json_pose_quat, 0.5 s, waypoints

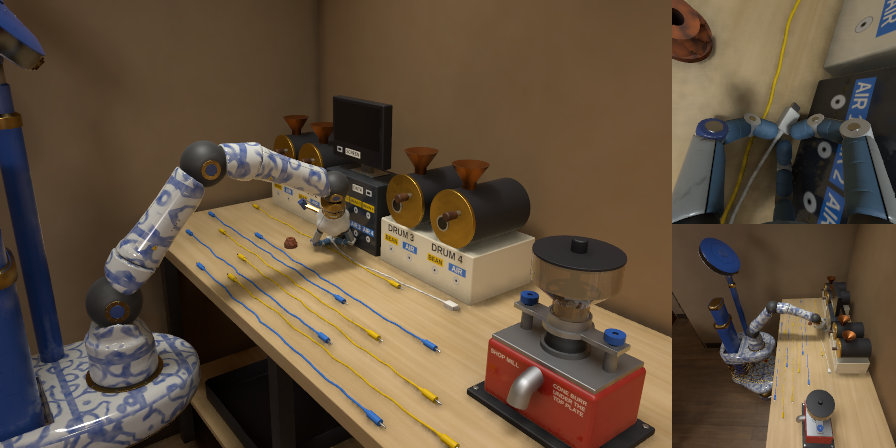R 659 84 9, 33 52 -79, 94 -13 31, 15, tips 0 -16 131, 13 8 131, -13 8 131. Base. Camera -170 -1165 599, 52 78 -34, 83 -56 -1
{"arm": {"position": [0.659, 0.084, 0.009], "rotation": [0.078, -0.681, -0.656, -0.316], "gripper": 0.015, "thumb": [0.000, -0.016, 0.131], "index": [0.013, 0.008, 0.131], "middle": [-0.013, 0.008, 0.131]}, "base": [0.000, 0.000, 0.000]}

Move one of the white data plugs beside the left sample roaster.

{"arm": {"position": [0.659, 0.084, 0.005], "rotation": [0.078, -0.681, -0.656, -0.317], "gripper": 0.005, "thumb": [0.000, -0.014, 0.133], "index": [0.007, 0.004, 0.133], "middle": [-0.011, 0.007, 0.133]}, "base": [0.000, 0.001, 0.000]}
